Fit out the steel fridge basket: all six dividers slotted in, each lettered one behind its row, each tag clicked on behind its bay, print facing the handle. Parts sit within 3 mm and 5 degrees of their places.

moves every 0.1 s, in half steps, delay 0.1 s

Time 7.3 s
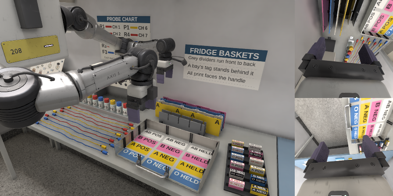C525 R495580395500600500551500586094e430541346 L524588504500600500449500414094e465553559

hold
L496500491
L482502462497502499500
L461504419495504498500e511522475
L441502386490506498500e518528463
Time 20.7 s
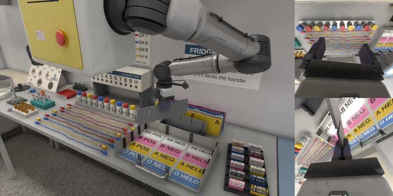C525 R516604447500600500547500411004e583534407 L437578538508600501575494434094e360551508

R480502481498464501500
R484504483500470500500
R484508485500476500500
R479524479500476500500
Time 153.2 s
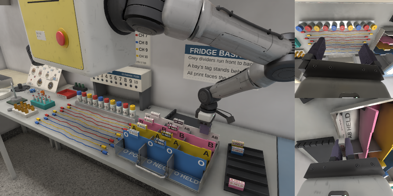C525 R564627436500600500446500416012e590530378 L438578538508600501575494434094e360551508

R501514497500500500515
R501504497
R501502497
hold
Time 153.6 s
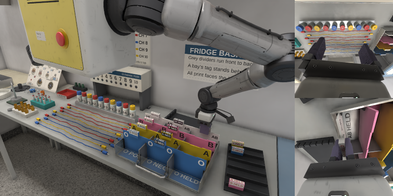C525 R564627436500600500446500416012e590530378 L437578538508600501575495434094e360551508

hold
hold
hold
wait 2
R500486500
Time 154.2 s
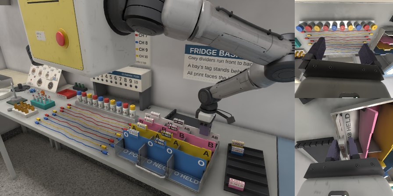C525 R564628436500600500446500416027e590530378 L437577538508600501575495434094e360551508

R500468500
R502442499e511464486
R504430494
R507448472500498500500
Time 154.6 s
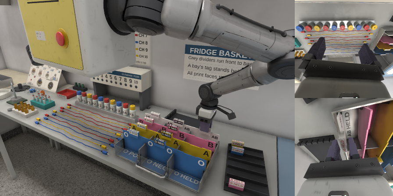C525 R564619436500600500446500416027e592524374 L437577538508600501575494434094e360551508

R512478446500496500500
R517506417500494500500
R523520401500492500500
R526526393498492501500
